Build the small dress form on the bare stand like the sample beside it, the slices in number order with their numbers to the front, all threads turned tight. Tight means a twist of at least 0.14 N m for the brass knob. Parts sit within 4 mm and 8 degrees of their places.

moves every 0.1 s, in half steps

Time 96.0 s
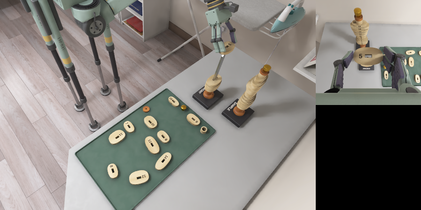C555 R575645425540576449424496435079e499630523

hold
hold
R498506499
R498512499
R500520500
R500526500
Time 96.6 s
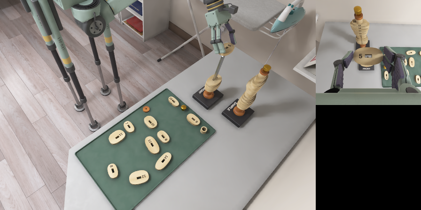C555 R575647425540576449425496434079e499631524

R500532500
R500536500
R500538500
R500542500
R500552500
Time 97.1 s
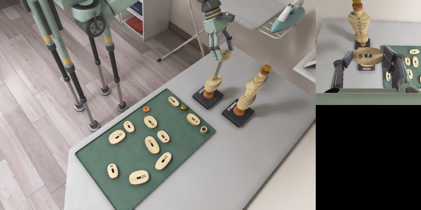C555 R575656425541576449425496434079e500635526

R501566498
R501582498
R500596497
R501608498
R498612499
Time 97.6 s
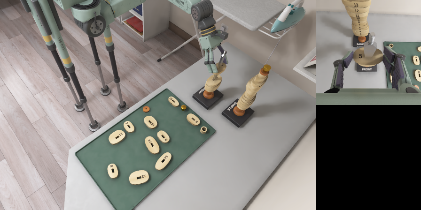C555 R575677425541576449425496434079e500645529

R500592497
R500556497
R500530497
R501516498
R501508498
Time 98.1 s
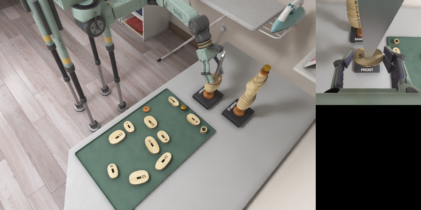C555 R575692425541576449425496434079e500652531

R500504497500500500513
hold
hold
hold
R500498503
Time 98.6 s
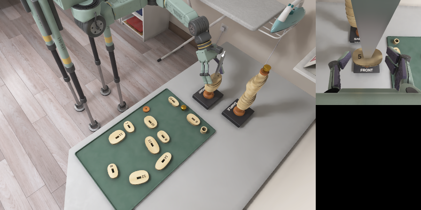C555 R575693424540576449425496434092e500652530

hold
hold
hold
R488494513
R471488529
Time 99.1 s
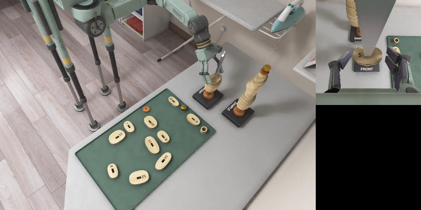C555 R574692426541576449425496434092e499652531

R450484545
R433484547
R413492533
R403504510499500502467
R407522474
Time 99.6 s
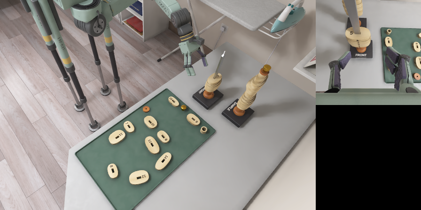C555 R554690433541575449425496434089e487650544

R423534443
R444540414502500501500
R467540403
R493538398
R510538396499500502500
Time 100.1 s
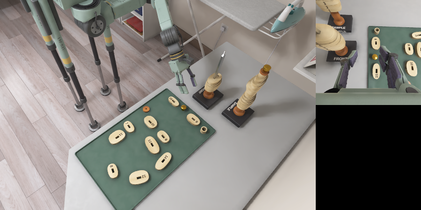C555 R545700411541576449425496434059e498651532

R524538401
R527542406
R527548420500498500500
R521554438
R515550463
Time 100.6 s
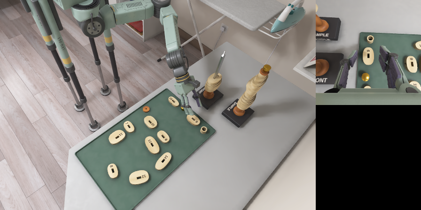C555 R550712390540577450426495433059e511658511

R509540482
R504524495
R501514498
hold
hold
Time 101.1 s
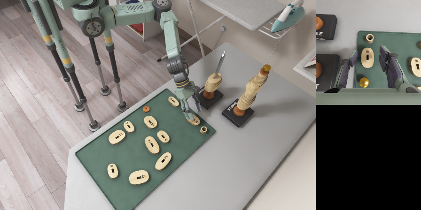C555 R551717389541576450426495433059e512662509

hold
hold
R502514501
R500530503502500501500
R500542503
R500540500
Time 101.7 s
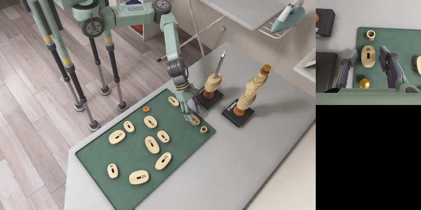C555 R551723389540577450426495433059e512665509

R500532500
R498522499
R500512500
R500506500
hold
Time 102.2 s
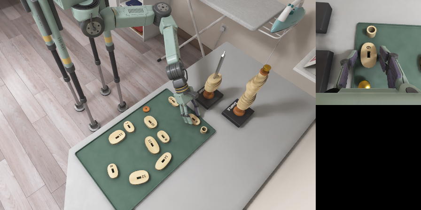C555 R551727389540577450426495433059e512668508

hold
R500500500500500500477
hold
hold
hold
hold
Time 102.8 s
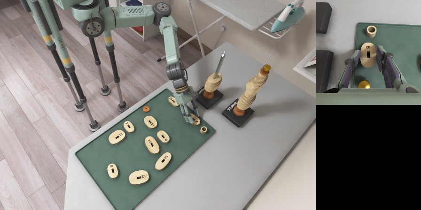C555 R551727389540577450426495433044e512668508

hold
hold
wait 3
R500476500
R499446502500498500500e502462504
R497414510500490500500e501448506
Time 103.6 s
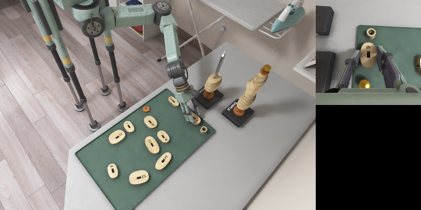C555 R551722389541577450426495433044e512665509

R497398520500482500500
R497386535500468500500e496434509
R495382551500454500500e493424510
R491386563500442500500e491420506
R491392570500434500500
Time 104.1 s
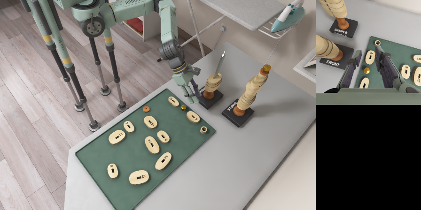C555 R550694400554576465450495413036e511648511

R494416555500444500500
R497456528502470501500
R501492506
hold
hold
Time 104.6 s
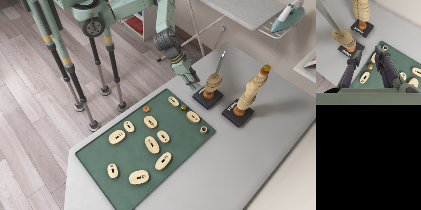C555 R549684407561577480474495404036e510640510

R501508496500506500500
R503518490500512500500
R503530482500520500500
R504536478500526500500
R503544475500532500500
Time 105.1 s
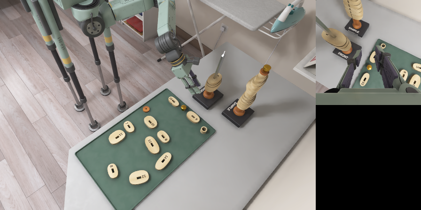C555 R549689403558577472462495408036e510644511

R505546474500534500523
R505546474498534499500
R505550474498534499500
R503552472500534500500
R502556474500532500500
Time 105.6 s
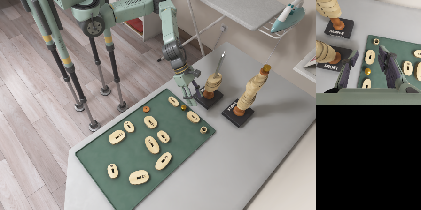C555 R551701397547577456436496423059e510654513

R503564480500526500500
R503568485500520500500
R502556491500512500500
R499542494
R500522500498502499500
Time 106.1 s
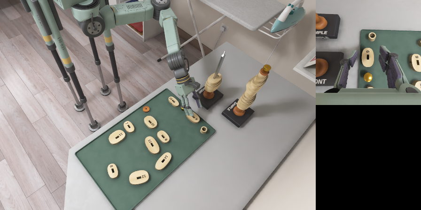C555 R551716393540577450425496434059e511663513

R500510500
R500502500
R500500500
hold
hold
R500514500502498501500
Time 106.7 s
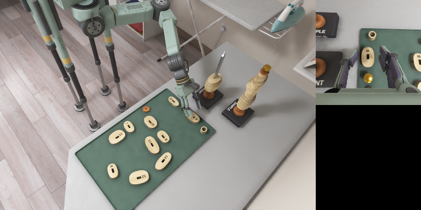C555 R551717393540576449425496434059e510664513

R501528498
R501540498
R501540498e500518497
R500532500e500514497
R500520500e500512497
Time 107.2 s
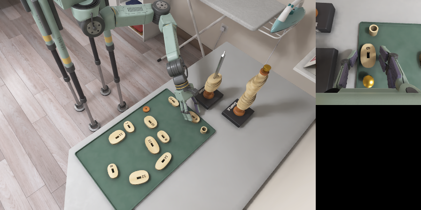C555 R551726393540577450425496434059e511668512

R500512500e499508502
R500506500e500502500
hold
R500502500
hold
R500500500500498500477
hold
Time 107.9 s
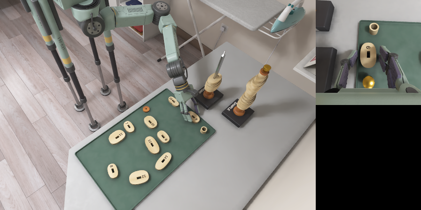C555 R551727393540577450426496433059e511669511

R500500500
hold
hold
hold
hold
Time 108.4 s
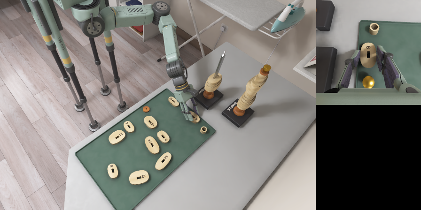C555 R551727393540577450426496433044e511669511

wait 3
R499476502
R498450503500496500500
R498416509500490500500
R497398518500482500500
R495386534500468500500e497430508
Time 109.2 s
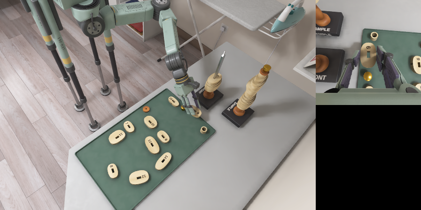C555 R551712395544577453430496428044e511661513

R493382547500454500500e495422506
R492384558502442501500
R491390563502434501500
R492396561500428500500
R494394555501426498500
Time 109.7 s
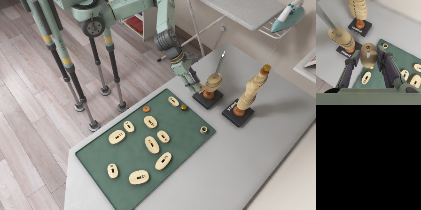C555 R549684409561577479473495404044e509642512

R498394543502426501500
R502394531502428501500
R508390523500424500500
R515390516501426498500
R541400515501430498500
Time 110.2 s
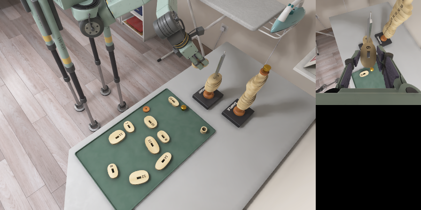C555 R550656417560577520537495407044e509623494

R569414518501438498500
R588444522500456500500
R592472523501474498500
R579494521
R558502513500498497500
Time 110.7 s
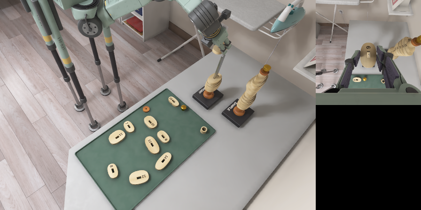C555 R569643422549577540567496425044e508617480

R534504508500500497500
R519504504
hold
R503502500
hold
hold
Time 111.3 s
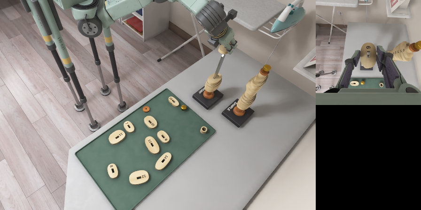C555 R574644423550577540566495425044e508618479

R500504500
R500510500
R502518501
R502526501
R500532500
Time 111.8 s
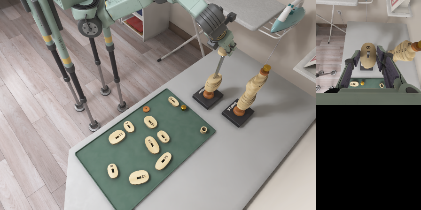C555 R574647423550577540566495425044e509619480

R500536500
R500538500
R500542500
R500552500
R500564500
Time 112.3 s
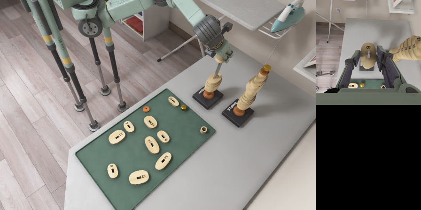C555 R574658423550577540566495425044e511624482

R500582500
R500594500
R500604500
R500600500
R500572500e506518502
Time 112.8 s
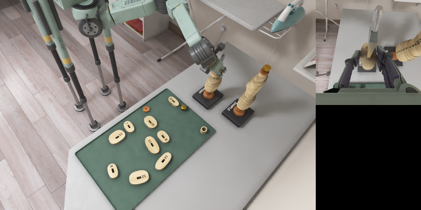C555 R574682423550577540567496425044e515635484

R500542500e500498500
R500520500e498492499
R500512500
R500506500
R500502500500500500513
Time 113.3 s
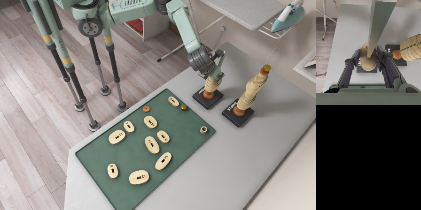C555 R574688423550577540567495425044e515635484

hold
hold
hold
hold
hold
R485496487
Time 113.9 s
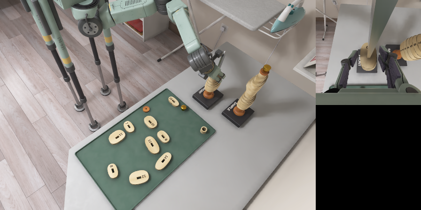C555 R574688423550577540567495425057e515635484

R467490473
R446486455
R429486448
R415490440500502500500e494478458
R410496441500502500519e489468454
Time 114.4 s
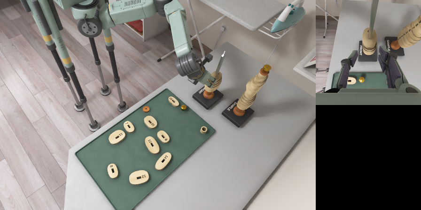C555 R560686412551577539566495425057e514632477

R402504445502504501500e490476453
R401512449
R400522454500504500500
R399526458500504500500e488482452
R395530460499504502500e486482448
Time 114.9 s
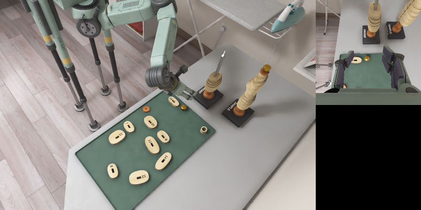C555 R534689400552576538563495423076e512628465

R397528461499504502500
R397532461500504503500
R400532461502506501500e483500435
R397532461e473488428
R398530462500504500500
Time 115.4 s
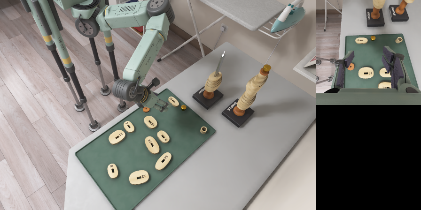C555 R508697390554576536560495420076e508627448

R398530462499504502500
R398532462499506502500e466504425
R400536464499506502500e457500421
R403542463e455510420
R421550469500504503500
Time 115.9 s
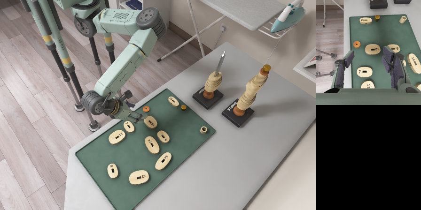C555 R482706380556576533556495417076e498629428

R436554475e464522441
R461548486500502500500e468506459
R477540491e477500473
R492526497e494504491
R498514499
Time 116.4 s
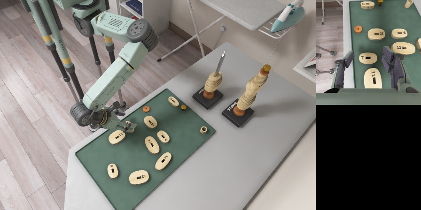C555 R472717376556576533555496417076e491632418

hold
hold
R500500500
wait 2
R501512498e494488498
R501528498e480474490
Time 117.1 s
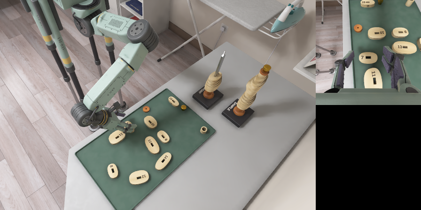C555 R472719376556576533555496417076e491632418

R501536498e465468479
R501538498e461464479
R500530500499500502500e467472483
R500520500e477480491
R500512500e486490495
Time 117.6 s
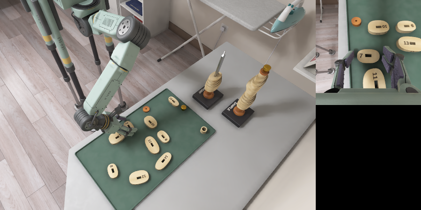C555 R472727376555577532555495417076e483625413

R500506500e492496497
hold
hold
R500500500
R500500500500500500479
hold
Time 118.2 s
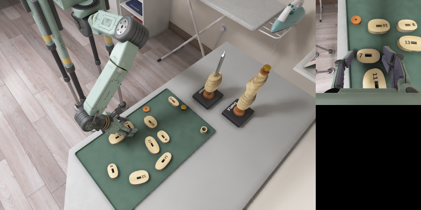C555 R472728376555577532555496417076e482625413

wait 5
R500500500500500500491
hold
hold
hold
hold
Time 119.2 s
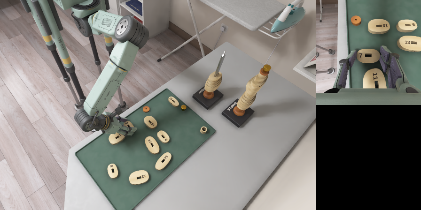C555 R472728376555577532555496417063e482625413

R502480501e512496511
R503456502500502500500e525494523
R514430508500506500500e542494544
R525416513500510500500e552494558
R542406521501516498500e548476573
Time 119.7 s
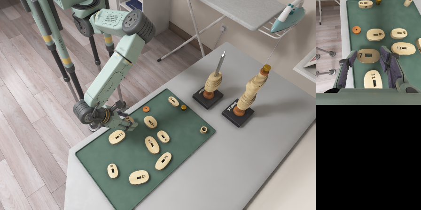C555 R475715378556577530552495414063e489623421

R554400525501520498500e547470582
R563406529501524498500e550478591
R571410532503528500500e553484604
R577416537503530500500e551496612
R579420538501530498500e539488618
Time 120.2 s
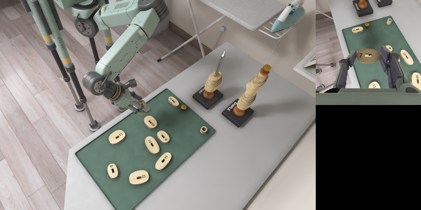C555 R491691385561577517531496405063e502618446

R583424539501532498500e535496625
R585424540501534498500e529504629
R585426540501534498500e520506631
R583428539501536498500
R582430538501538498500
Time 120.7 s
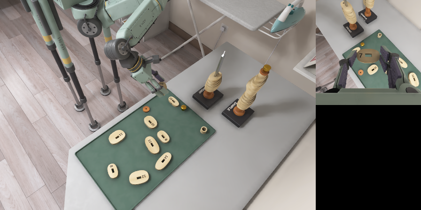C555 R512672395564577498502496400063e508618479

R582432538498540499500e506544624
R580438537498540499500e506562609
R575442536500540500500e498556598
R569446531501540498500
R566450531501540498500
